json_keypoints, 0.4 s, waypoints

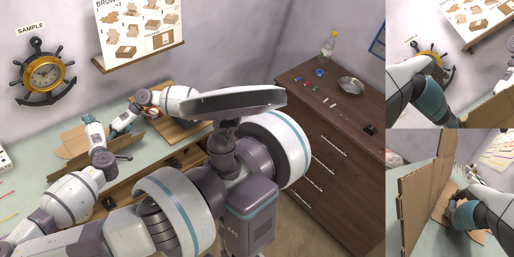R 714 -42 -7, 0 25 -97, 5 97 25, 0, tips 45 95 117, 40 138 149, 7 50 80. L 648 101 201, 66 -13 -74, -73 15 -67, 119, tips 22 13 152, 30 -130 154, 6 -130 155. Base. Camera -292 508 1367, 47 -49 -74, -63 -77 11
{"right": {"points": [713.8, -72.6, 109.3, 713.6, -52.1, -9.4, 714.5, -32.7, -4.3], "thumb": [44.7, 95.5, 117.5], "index": [40.2, 137.6, 149.4], "middle": [7.1, 50.3, 80.2]}, "left": {"points": [569.1, 117.0, 289.6, 597.4, 111.9, 154.0, 698.4, 90.4, 247.1], "thumb": [22.0, 12.7, 152.2], "index": [29.9, -129.8, 153.5], "middle": [5.7, -130.1, 154.7]}, "base": [0.0, 0.0, 0.000]}

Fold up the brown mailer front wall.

{"right": {"points": [712.7, -67.5, 101.2, 712.5, -52.6, -18.3, 713.5, -33.0, -14.2], "thumb": [44.8, 95.7, 116.9], "index": [39.2, 125.8, 153.7], "middle": [7.2, 50.0, 81.0]}, "left": {"points": [488.5, 108.9, 245.8, 504.3, 106.0, 108.1, 613.3, 83.1, 191.2], "thumb": [21.1, 12.7, 152.2], "index": [29.9, -129.7, 153.6]}, "base": [0.9, 0.2, 0.001]}
